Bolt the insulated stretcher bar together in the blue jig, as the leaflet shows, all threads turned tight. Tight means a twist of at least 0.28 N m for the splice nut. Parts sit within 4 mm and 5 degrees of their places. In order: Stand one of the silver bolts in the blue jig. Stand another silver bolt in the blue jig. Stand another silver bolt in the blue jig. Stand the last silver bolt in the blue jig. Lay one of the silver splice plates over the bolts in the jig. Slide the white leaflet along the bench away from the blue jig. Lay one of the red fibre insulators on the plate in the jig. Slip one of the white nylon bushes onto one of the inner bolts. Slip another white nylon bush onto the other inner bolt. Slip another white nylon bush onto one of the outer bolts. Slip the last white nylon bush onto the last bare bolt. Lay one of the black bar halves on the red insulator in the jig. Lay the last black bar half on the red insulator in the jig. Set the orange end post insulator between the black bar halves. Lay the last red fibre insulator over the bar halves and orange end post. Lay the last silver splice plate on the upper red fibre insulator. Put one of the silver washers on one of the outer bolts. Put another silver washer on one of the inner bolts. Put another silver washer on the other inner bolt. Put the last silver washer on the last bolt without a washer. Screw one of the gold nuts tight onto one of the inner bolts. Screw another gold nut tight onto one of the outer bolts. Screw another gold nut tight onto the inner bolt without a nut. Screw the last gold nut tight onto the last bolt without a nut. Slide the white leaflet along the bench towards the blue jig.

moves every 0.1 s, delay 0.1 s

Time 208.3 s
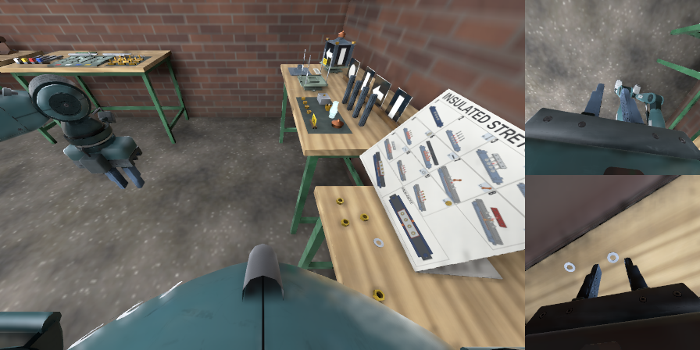C546 R705606253500600501474501403043e635537227 L417585322501600500600499507031e372535263 E500546

R500500500
hold
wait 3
R500500499
hold
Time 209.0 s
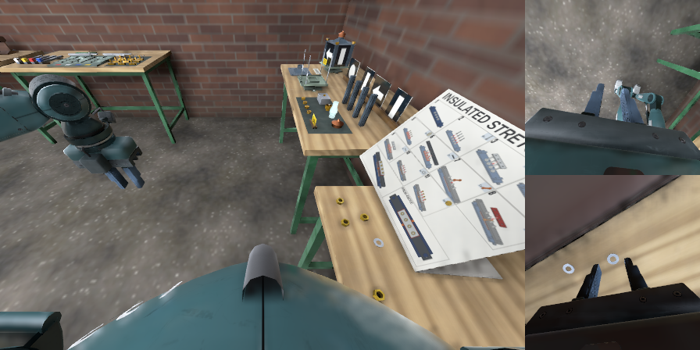C546 R705606253500600502474501403043e635537227 L417585322501600500600499507031e372535263 E500546

hold
hold
R499509500
R499518499500500499500
R500520500
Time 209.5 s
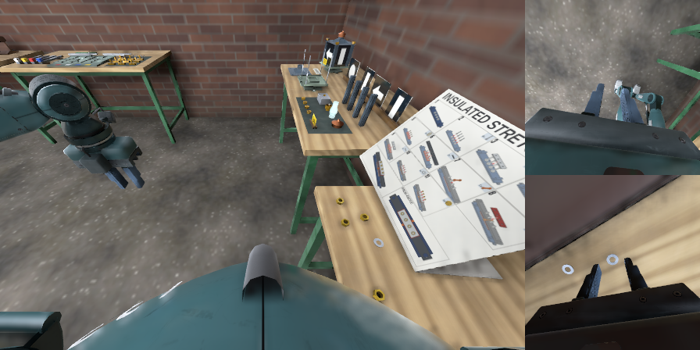C546 R705610253500600502474502403043e635538227 L417585322501600500600499507031e372535263 E500546

R500516500
R500509500
hold
R500503500500500500460
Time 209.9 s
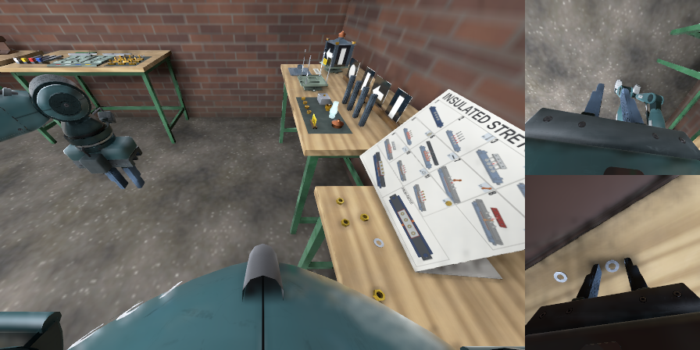C546 R705614253501600502474502403042e636539229 L417585322501600500600499507031e372535263 E500546

R500503500500500500460
R500502500500500500460
R500502501500500500467
hold
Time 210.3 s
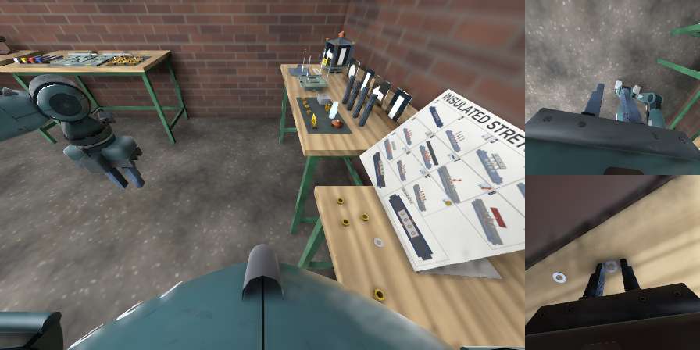C546 R705614253501600501474501403021e636539229 L417585322501600500600499507031e372535263 E500546

hold
hold
hold
R500493500
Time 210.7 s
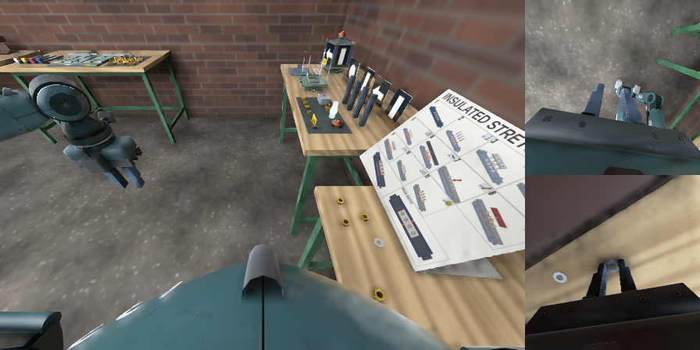C546 R705614253501600501474501403021e636539229 L417585322501600500600499507031e372535263 E500546

R500481500
R500468499
R500460500
R500458500
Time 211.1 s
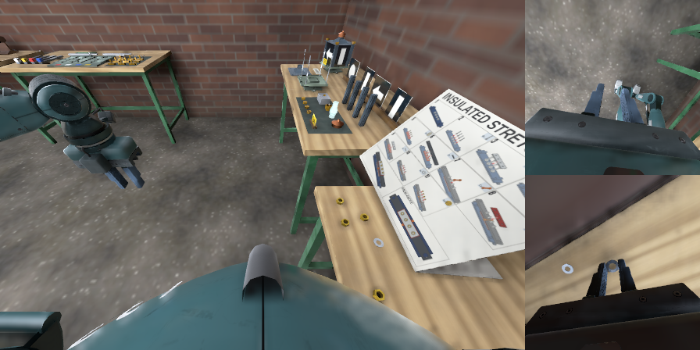C546 R705601253501600501474501403021e635535225 L417585322501600500600499507031e372535264 E500546

R500461500e499494495
R500469500e499497498
R500479500e500499500
R500489499
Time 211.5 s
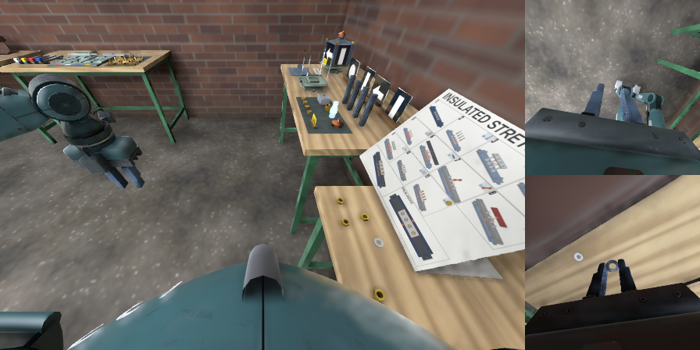C546 R705587252501600501474501403021e635533223 L417585322501600500600499507031e372535263 E500546

R500497500
hold
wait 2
B498500499
B490501490
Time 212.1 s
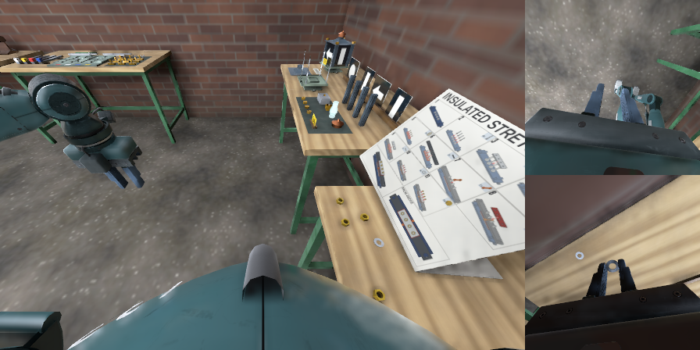C546 R705587252501600501474501403021e635533223 L417585322501600500600499507031e372535263 E500546

B477504473
B462507456
B451509444
B448509441
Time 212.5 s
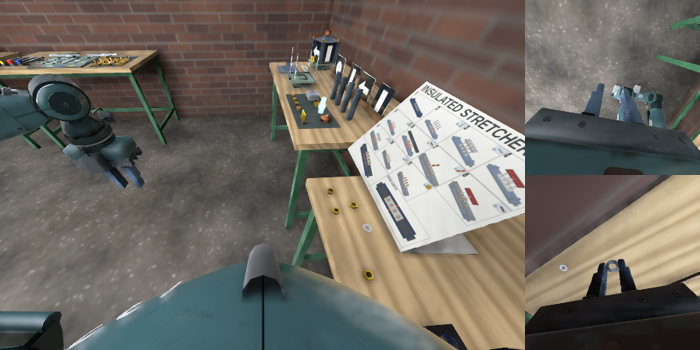C546 R705587252501600501474501403021e635533223 L417585322501600500600499507031e372535263 E500546

B451509444
B461507456
B476504471
B490501487
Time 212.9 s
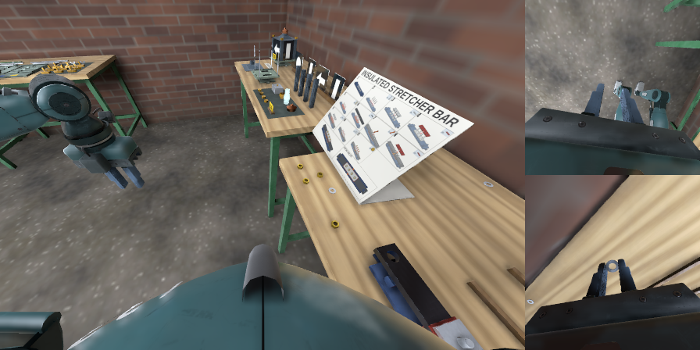C546 R705587253501600502474502403021e635533222 L417585323501600501600499507031e372535264 E500546

B490496487
B478491472
B463487453
B453485442
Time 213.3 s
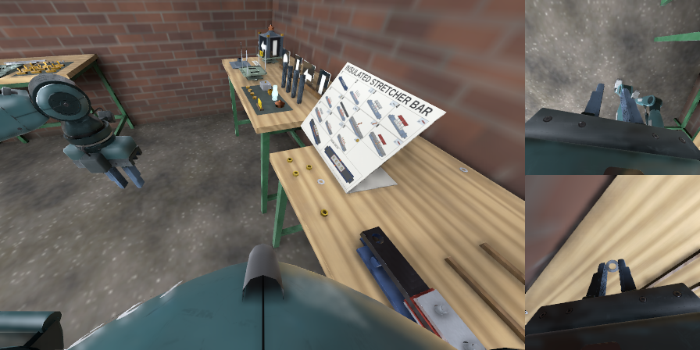C546 R705587252501600501474501403021e635533223 L417585322501600500600499507031e372535263 E500546

B450484440
B455486446
B466489458
B481494475
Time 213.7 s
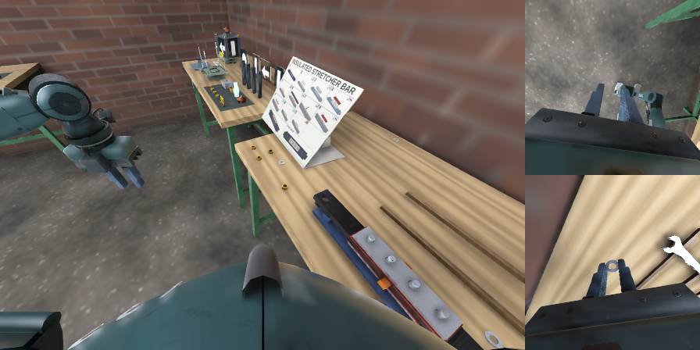C546 R705587253500600502474502403021e634533224 L417585323500600501600499507031e371535264 E500546

hold
hold
hold
hold
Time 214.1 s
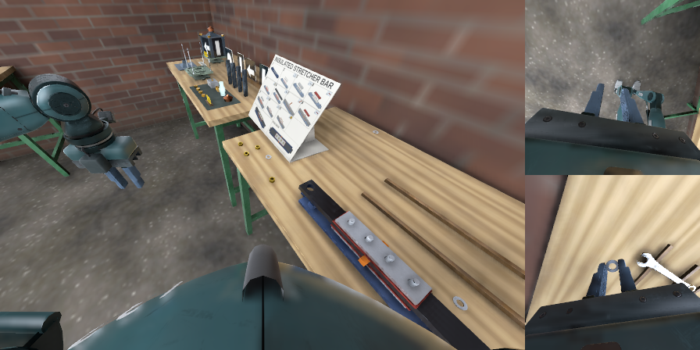C546 R705586252501600501474501403021e635533223 L417585322501600500600499507031e372535263 E500546

hold
hold
hold
R488500505
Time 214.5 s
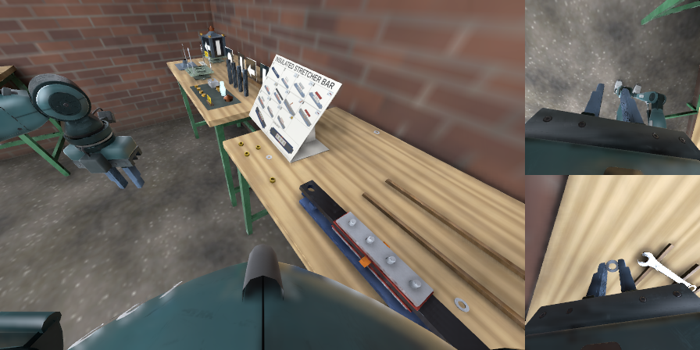C546 R704587253501600501474501403021e635533223 L417585322501600500600499507031e372535263 E500546

R474501510
R461501513
R452501516
R448501518e489494471
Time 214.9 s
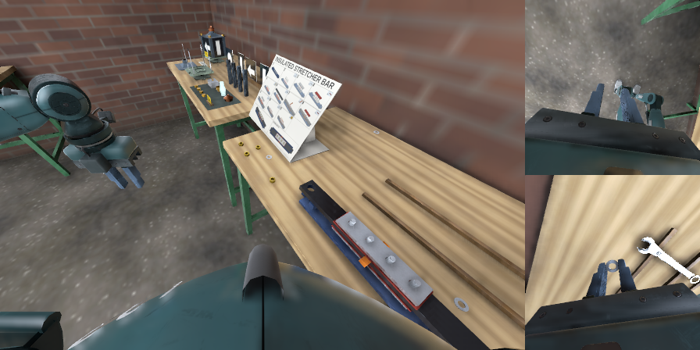C546 R689587258501600501474501403021e631529209 L417585322501600500600499507031e372535263 E500546

R449501519e490498477
R449501519
R449501518
R450501518
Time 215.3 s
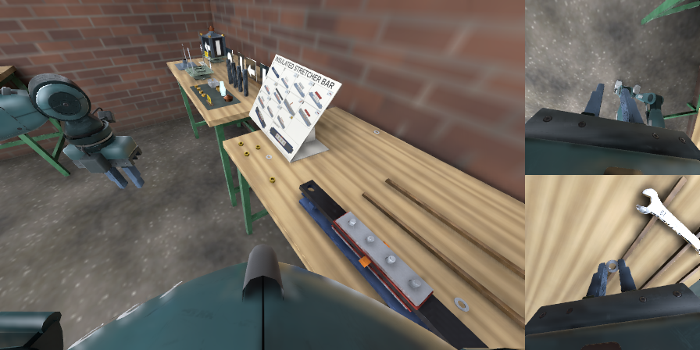C546 R664587267501600501474501403021e627527201 L417585322501600500600499507031e372535264 E500546

R449501519
R450502518e499500498
R450502518e501502501
R450501519e503501505
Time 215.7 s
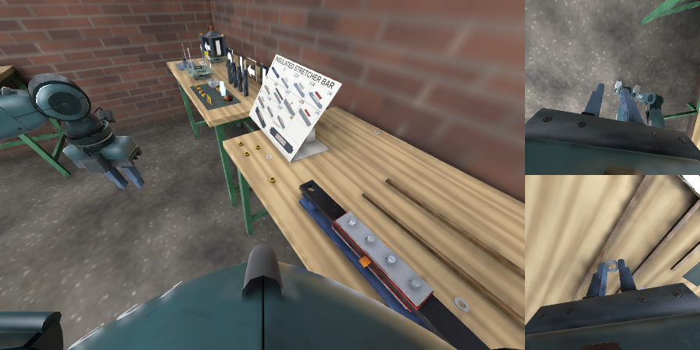C546 R645588273501600501474501403021e626526200 L417585322501600500600499507031e372535264 E500546

R450501519e505501509
R450501519e508505514
R450501518
R450502518
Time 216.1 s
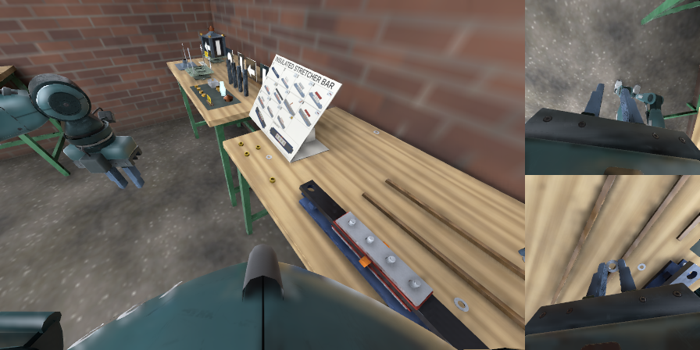C546 R623589281501600501474501403021e629528206 L417585323501600501600499507031e372535264 E500546

R449502518
R449501519
R450501519
R451502518
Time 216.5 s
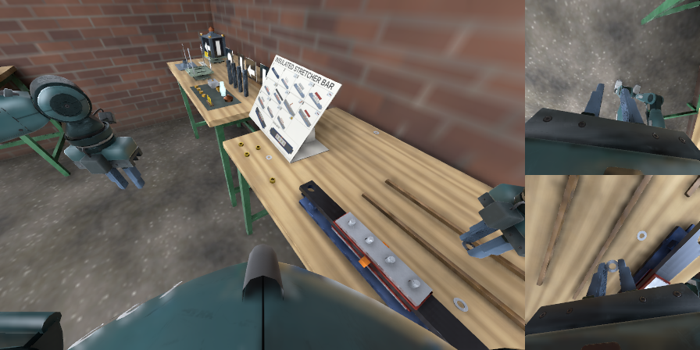C546 R598590290500600501474501403021e634532221 L417585322501600500600499507031e372535263 E500546

R451502518
R449502518
R449501518
R450501518
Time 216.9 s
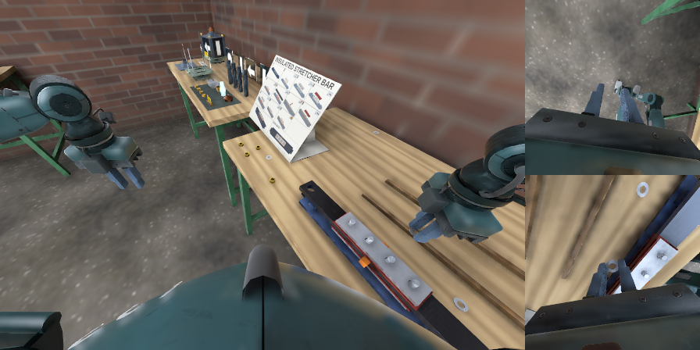C546 R578590296500600501474501403021e635541247 L417585322501600500600499507031e372535263 E500546

R452501518
R461501514e484511548
R473501509e487505532
R487500505
